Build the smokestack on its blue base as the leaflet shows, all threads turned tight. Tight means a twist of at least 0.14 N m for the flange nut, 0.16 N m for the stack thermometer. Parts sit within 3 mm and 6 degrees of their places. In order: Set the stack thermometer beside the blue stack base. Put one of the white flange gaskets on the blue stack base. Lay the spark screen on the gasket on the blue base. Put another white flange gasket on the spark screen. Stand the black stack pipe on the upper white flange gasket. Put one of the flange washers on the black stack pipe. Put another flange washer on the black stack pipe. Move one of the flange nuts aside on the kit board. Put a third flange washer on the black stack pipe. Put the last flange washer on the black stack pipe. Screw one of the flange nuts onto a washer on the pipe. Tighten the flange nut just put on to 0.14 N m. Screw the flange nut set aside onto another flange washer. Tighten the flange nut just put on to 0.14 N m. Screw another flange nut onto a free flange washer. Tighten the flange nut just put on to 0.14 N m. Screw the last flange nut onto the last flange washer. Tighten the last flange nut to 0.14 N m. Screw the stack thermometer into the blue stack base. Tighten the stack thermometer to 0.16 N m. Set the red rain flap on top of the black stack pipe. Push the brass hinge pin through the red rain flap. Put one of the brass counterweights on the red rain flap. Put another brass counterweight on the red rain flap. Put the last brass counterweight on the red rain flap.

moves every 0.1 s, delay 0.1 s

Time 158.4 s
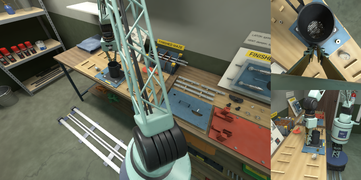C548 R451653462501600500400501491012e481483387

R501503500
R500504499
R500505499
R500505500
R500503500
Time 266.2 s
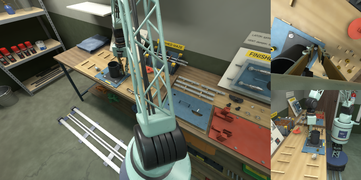C548 R477657446504600496598495479019e493476383

hold
hold
hold
hold
R500501500500502500500
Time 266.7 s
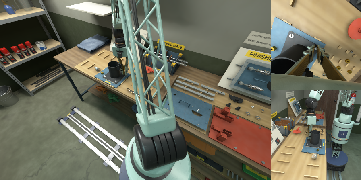C548 R477657446504600496598496479012e493476383

R500501500500515499500
R500501500501531498500
R501501500501540498500
R500501500502543498500
R500501500501538498500
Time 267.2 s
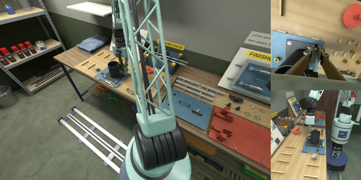C548 R477657446503600496580495440012e494476383

R500501500501528498500
R500501500500517498500
R500501500500509499500
hold
hold
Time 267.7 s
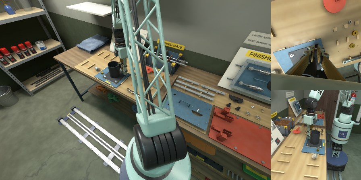C548 R477657446503600496553495415012e493476383

R501501500500513499500
R501501500500524499500
R500501500500525499500
R500501500501519498500
R500501500500512498500
